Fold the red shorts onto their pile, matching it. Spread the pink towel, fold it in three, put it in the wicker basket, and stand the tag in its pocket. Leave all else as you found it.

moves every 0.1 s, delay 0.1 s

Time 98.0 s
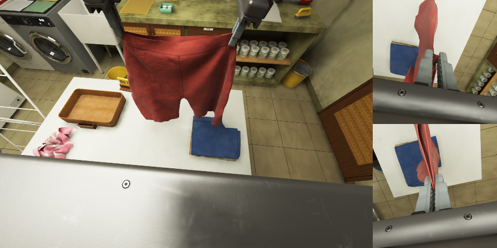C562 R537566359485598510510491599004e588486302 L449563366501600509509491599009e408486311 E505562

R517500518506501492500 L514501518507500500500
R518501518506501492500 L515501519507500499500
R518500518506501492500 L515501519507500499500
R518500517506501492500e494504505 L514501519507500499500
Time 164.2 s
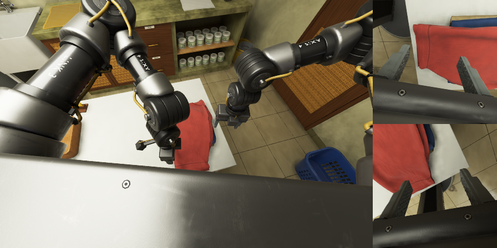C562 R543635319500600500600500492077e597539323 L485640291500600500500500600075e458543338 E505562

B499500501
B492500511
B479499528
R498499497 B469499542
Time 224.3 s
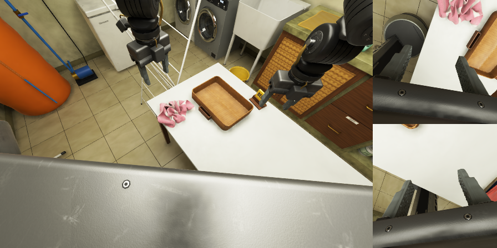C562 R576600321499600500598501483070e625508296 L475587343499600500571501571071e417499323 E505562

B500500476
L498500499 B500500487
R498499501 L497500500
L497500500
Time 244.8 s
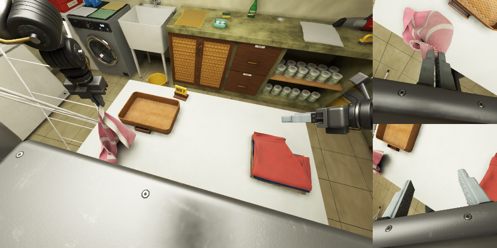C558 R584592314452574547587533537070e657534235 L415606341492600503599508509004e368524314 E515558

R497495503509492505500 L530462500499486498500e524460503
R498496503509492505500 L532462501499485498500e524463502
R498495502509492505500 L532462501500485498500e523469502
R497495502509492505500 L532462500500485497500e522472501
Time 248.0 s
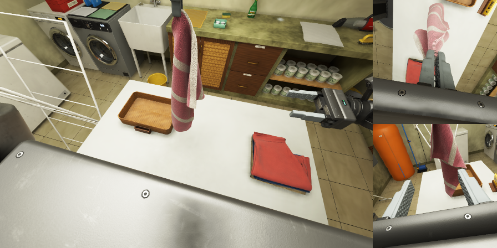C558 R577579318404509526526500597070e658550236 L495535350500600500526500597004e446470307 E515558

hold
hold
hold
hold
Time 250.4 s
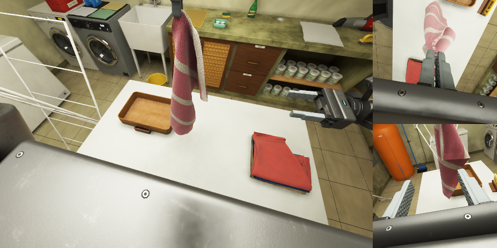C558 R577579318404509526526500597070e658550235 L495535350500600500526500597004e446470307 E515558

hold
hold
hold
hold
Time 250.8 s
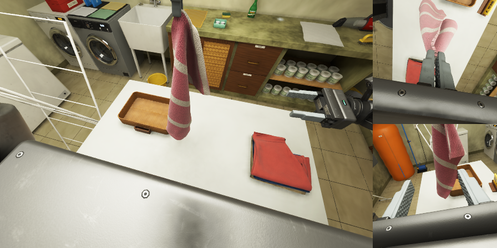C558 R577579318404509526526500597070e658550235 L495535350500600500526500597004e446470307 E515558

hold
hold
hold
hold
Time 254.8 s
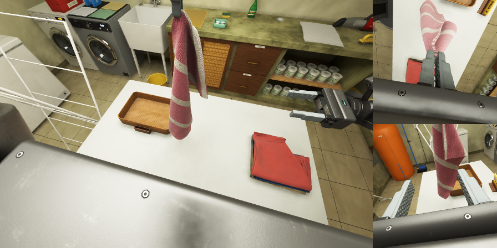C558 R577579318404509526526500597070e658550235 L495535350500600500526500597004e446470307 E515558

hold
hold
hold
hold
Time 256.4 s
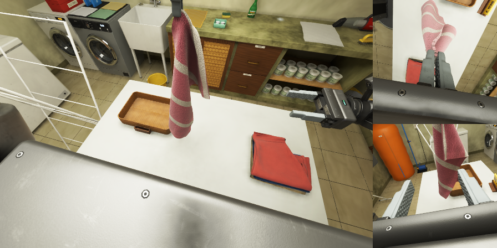C558 R577579318404509526526500597070e658550235 L495535350500600500526500597004e446470307 E515558

hold
hold
hold
hold
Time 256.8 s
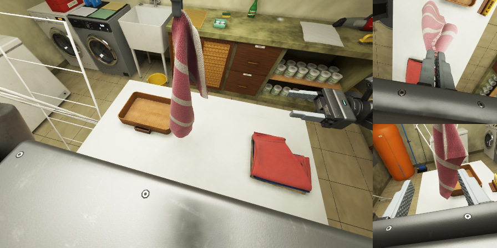C558 R577579318404509526526500597070e658550235 L495535350500600500526500597004e446470307 E515558

hold
hold
hold
hold
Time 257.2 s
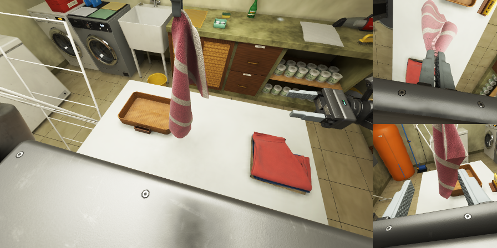C558 R577579318404509526526500597070e658550235 L495535350500600500526500597004e446470307 E515558

hold
hold
hold
hold
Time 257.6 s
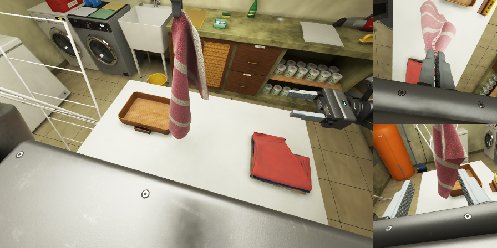C558 R577579318404509526526500597070e658550235 L495535350500600500526500597004e446470307 E515558

hold
hold
hold
hold
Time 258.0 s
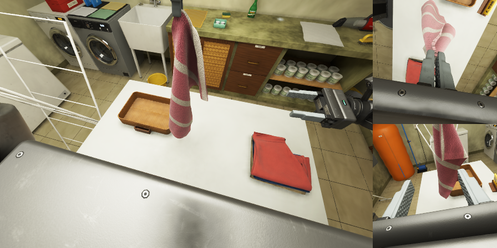C558 R577579318404509526526500597070e658550235 L495535350500600500526500597004e446470307 E515558

hold
hold
hold
hold
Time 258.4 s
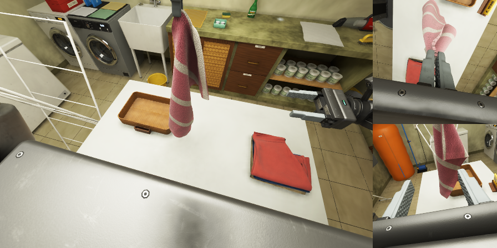C558 R577579318404509526526500597070e658550235 L495535350500600500526500597004e446470307 E515558

hold
hold
hold
hold
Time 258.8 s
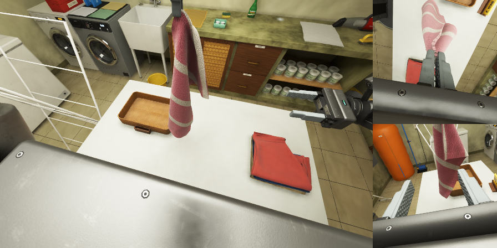C558 R577579318404509526526500597070e658550235 L495535350500600500526500597004e446470307 E515558

hold
hold
hold
hold
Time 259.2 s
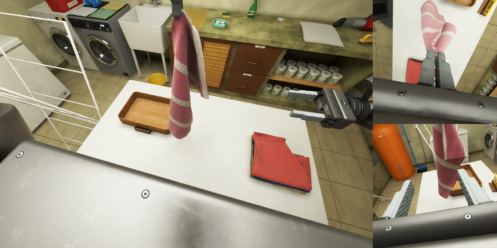C558 R577579318404509526526500597070e658550235 L495535350500600500526500597004e446470307 E515558

hold
hold
hold
hold
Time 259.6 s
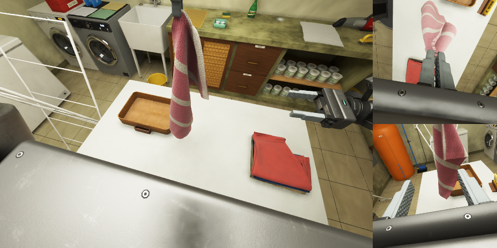C558 R577579318404509526526500597070e658550235 L495535350500600500526500597004e446470307 E515558

R486503504500504499497
R473507508499507498494
R464509510499509498500
R464510511499510498497e497502518
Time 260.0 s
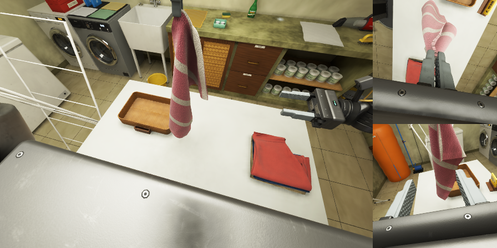C558 R571580320406510531532500595064e658551237 L495535350500600500526500597004e446470307 E515558

R465510510499510498500e496502520
R465510510499510497497e494502524
R465510510499510497500e493506526
R465509510499510498500e491508529
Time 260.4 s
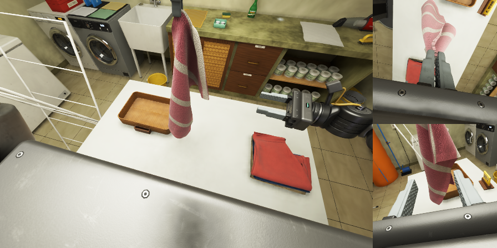C558 R557584324411514543544500590058e656552245 L495535350500600500526500597004e446470307 E515558

R465509510499510498500e489508532
R465510510498510498495
R465510510498510498500
R465510510499510498497
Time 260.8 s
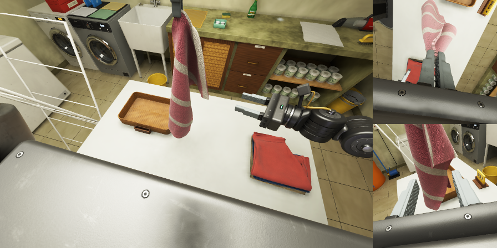C558 R543588329418517555555501583053e652555258 L495536350500600500526500597004e446470307 E515558

R465509509499511497500
R467509510499510497500e474515540
R473508512e476510534
R478507514
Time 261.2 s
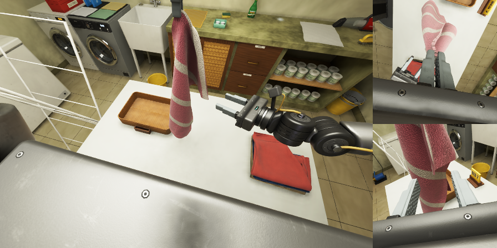C558 R530592333426521564566500575050e643561273 L495536350500600500526500597004e446470307 E515558

R482505515500501500500
R483504515
R484505515
R483504515
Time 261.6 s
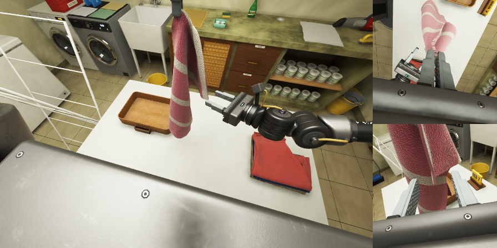C558 R522594339427521565567500574050e636564283 L495535350500600500526500597004e446470307 E515558

R483505515
R483504514
R489503509
hold
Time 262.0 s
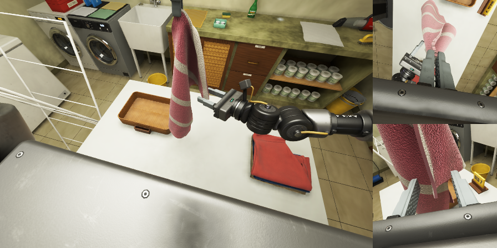C558 R516596344427521565567500574050e629566289 L495535350500600500526500597004e446470307 E515558

hold
hold
hold
hold
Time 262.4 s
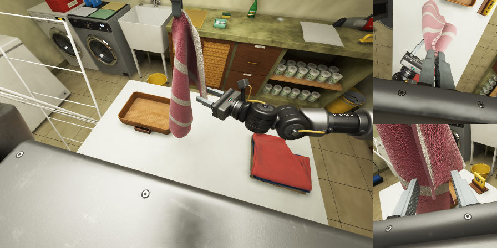C558 R515596345427521565567500574050e628566290 L495535350500600500526500597004e446470307 E515558

hold
hold
R500500500
hold
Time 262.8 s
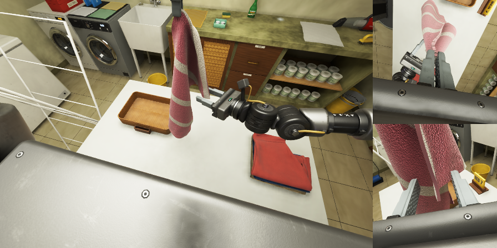C558 R515596345427521565567500574050e628566290 L495535350500600500526500597004e446470307 E515558

hold
hold
hold
hold
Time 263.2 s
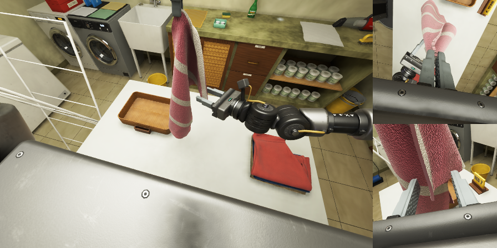C558 R515596345427521565567500574050e628566290 L495535350500600500526500597004e446470307 E515558

hold
hold
hold
hold
hold
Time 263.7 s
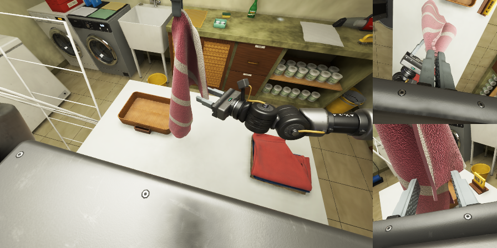C558 R515596345427521565567500574050e628566290 L495535350500600500526500597004e446470307 E515558

hold
R500500500500500500487
hold
hold
hold
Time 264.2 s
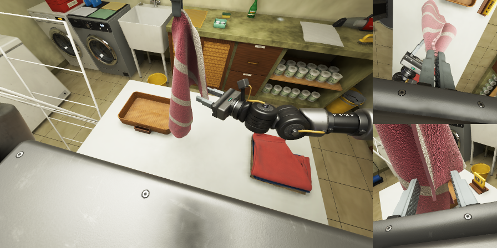C558 R515596345427521565567500574043e628566290 L495535350500600500526500597004e446470307 E515558

R500500500500500500488
hold
R500499500500500500488
hold
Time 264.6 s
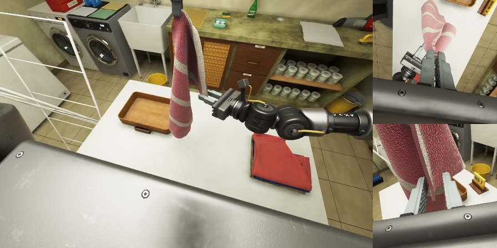C558 R515596345427521565567500574026e628566290 L495535350500600500526500597004e446470307 E515558

hold
R500500499500500500487
Re499498501
hold
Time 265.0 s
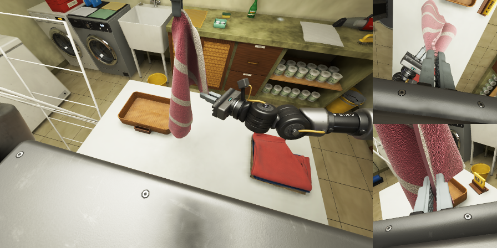C558 R515596345427521565567500574004e628566290 L495535350500600500526500597004e446470307 E515558

hold
hold
hold
hold
R507497501498499495500 L501501503501499500500
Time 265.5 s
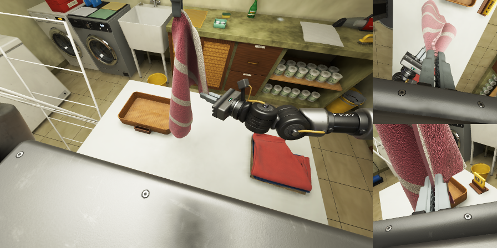C558 R515596345427521565567500574003e628565290 L495536350500600500526500597004e446470307 E515558

R516493503496498490500 L502503507
R522491504495497487500 L502504509502500500500
R524492504494497486500 L502505509
R524492503494497486500 L502504509502500499500
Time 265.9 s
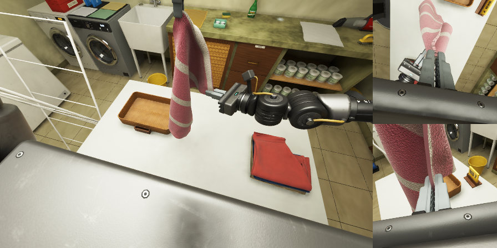C558 R521594346429533562564495576003e631554289 L496537353500600501526499597004e447471308 E515558

R525490503494497486500e502449492 L502504509502499499500
R525489503495497486500e499450491 L502504509502499499500
R525488503495497486500e498454490 L502504509502500499500
R524487502494497486500 L502504509502500500500
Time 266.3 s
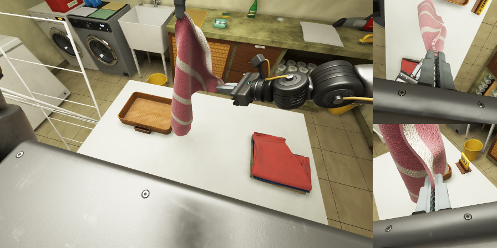C558 R531590347434550556560490579003e632534286 L497539357501600504525496597004e448472310 E515558

R525486503494497486500 L503504509502500500500
R525485503495497486500 L503504509502500499500
R525483503495497487500 L503504509503500499500
R523481504494497487500 L502504509
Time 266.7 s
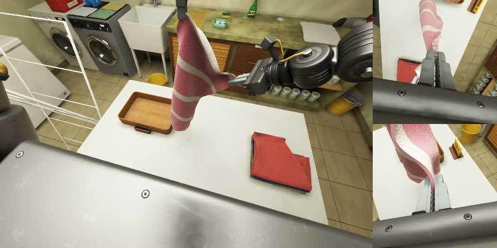C558 R541584348443565549554485583003e631519282 L498540360502600506526494596004e448474312 E515558

R522481504494497486500 L501504509502500500500
R521480504495497486500 L502504509502500499500
R521479504495497486500 L502504509502500499500
R520478505495497486500 L502504509502500499500
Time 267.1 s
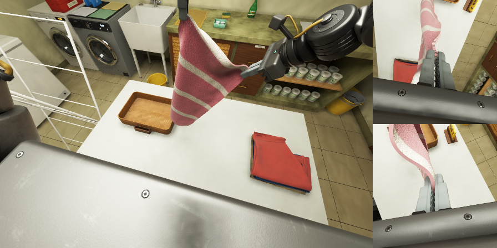C558 R550577350454578542548482586003e627507279 L499542364502600509526491596004e449475313 E515558

R518478505495497486500e476469497 L502504509
R517478506494497486500e473470498 L502504509502500500500
R516477506494497487500e471472500 L502504509502500500500
R515477506495497487500 L502504509503499499500
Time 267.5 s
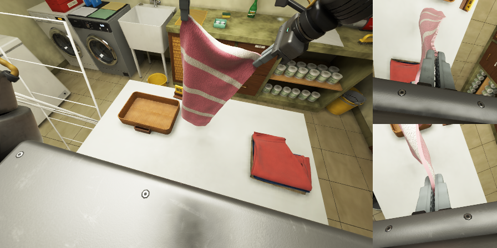C558 R558568352467588534541481589003e618495277 L500544367503599511526489596004e450476315 E515558

R514478506495497486500 L502504509
R513479507495497486500 L502504509502500499500
R512478507495497486500 L502504509502500499500
R511478507495498486500 L502505509502500500500
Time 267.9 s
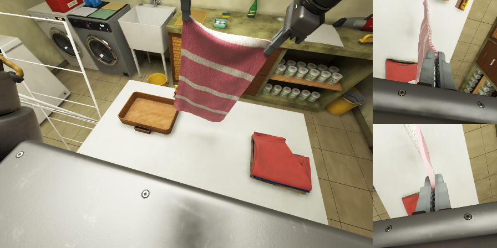C558 R563559355482595526534481592003e606486278 L501546371504599513525486596004e451478317 E515558

R511479507495498486500 L503504509502500500500
R512481507495497486500e458492511 L503504509502500500500
R512482506495497487500e462497512 L502504509502500499500
R508489504496498492500 L501503506
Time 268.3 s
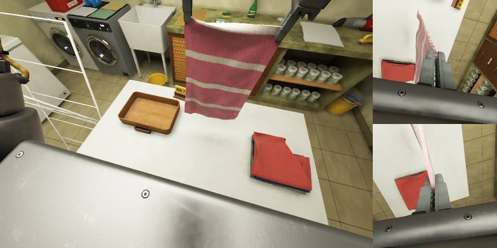C558 R568551357499598519527482594003e590480281 L502547375504599516525484595004e453480318 E515558

hold
L500499500501500500500
hold
hold
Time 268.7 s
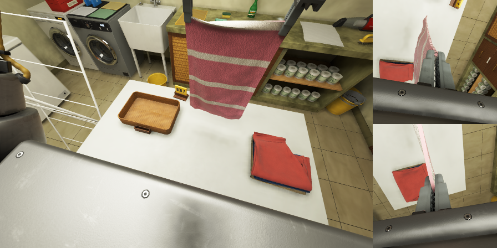C558 R569549358504599517525483595003e584480283 L502548376505599516525483595004e452480319 E515558

R501499499
E489500
E466500
E445500
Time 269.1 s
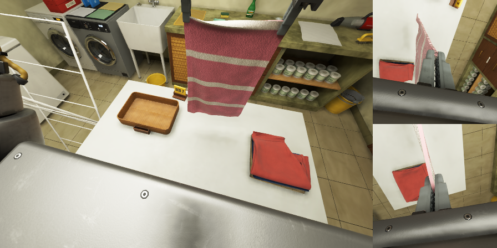C558 R566549359503599517523483596003e583480285 L499548376504598517523483596004e450480318 E514558

E440500
E456500
hold
hold
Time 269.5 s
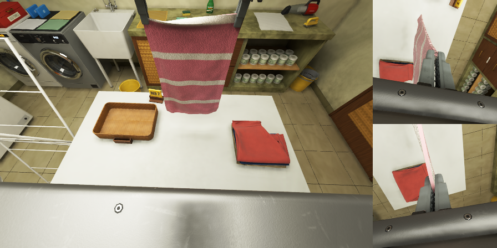C558 R537549371500599517502483598003e569480302 L468548372501598517502483598004e433480305 E501558

hold
hold
hold
hold
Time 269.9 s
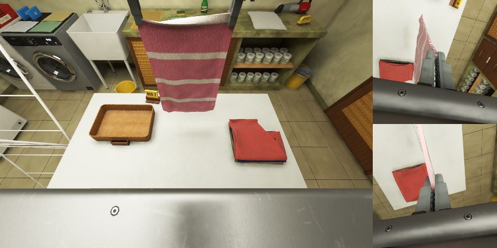C558 R535549372499599517500483599003e568480303 L465548371500598517500483598004e432480303 E500558

hold
hold
hold
hold
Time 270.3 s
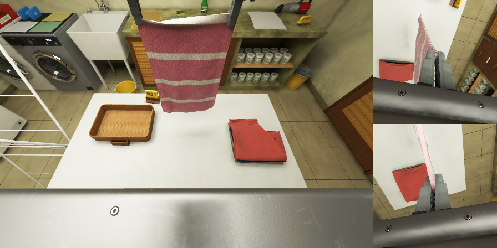C558 R535549372499599517500483599003e568480303 L465548371500598517500483598004e432480304 E500558

hold
hold
hold
hold
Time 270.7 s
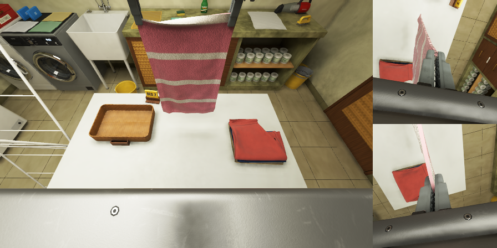C558 R535549372499599517500483599003e568480303 L465548371500598517500483598004e432480304 E500558

hold
hold
hold
hold
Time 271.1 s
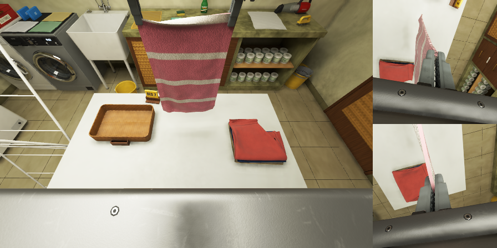C558 R535549372499599517500483599003e568480303 L465548371500598517500483598004e432480304 E500558

hold
hold
hold
hold
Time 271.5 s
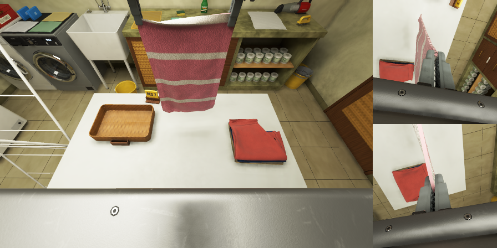C558 R535549372499599517500483599003e568480303 L465548371500598517500483598004e432480304 E500558

hold
hold
hold
hold
